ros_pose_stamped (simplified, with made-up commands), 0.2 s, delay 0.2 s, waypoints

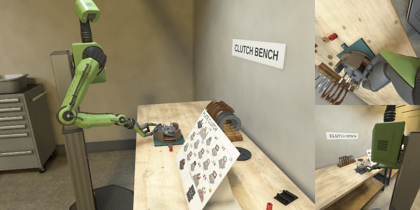R 362 -251 85, 99 8 10, 10 -1 -99, 11, tips 15 33 124, 23 59 125, 6 60 125, -10 40 66. Base. Camera 0 -1461 646, 29 90 -32, 95 -32 -5
pose: {position: {x: 0.3618, y: -0.2508, z: 0.0847}, orientation: {x: -0.497, y: 0.450, z: -0.507, w: 0.541}}
gripper: {position: 0.0111}
thumb: {thumb_x: 0.0147, thumb_y: 0.0334, thumb_z: 0.1245}
index: {index_x: 0.0232, index_y: 0.0586, index_z: 0.1249}
middle: {middle_x: 0.0061, middle_y: 0.0605, middle_z: 0.1252}
ring: {ring_x: -0.0099, ring_y: 0.0400, ring_z: 0.0662}
base: {forward: 0.0000, left: 0.0000, turn_left: 0.000}

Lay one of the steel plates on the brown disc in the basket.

pose: {position: {x: 0.3518, y: -0.2489, z: 0.0853}, orientation: {x: -0.499, y: 0.450, z: -0.508, w: 0.539}}
gripper: {position: 0.0126}
thumb: {thumb_x: 0.0149, thumb_y: 0.0333, thumb_z: 0.1245}
index: {index_x: 0.0242, index_y: 0.0616, index_z: 0.1259}
middle: {middle_x: 0.0060, middle_y: 0.0601, middle_z: 0.1253}
ring: {ring_x: -0.0099, ring_y: 0.0400, ring_z: 0.0659}
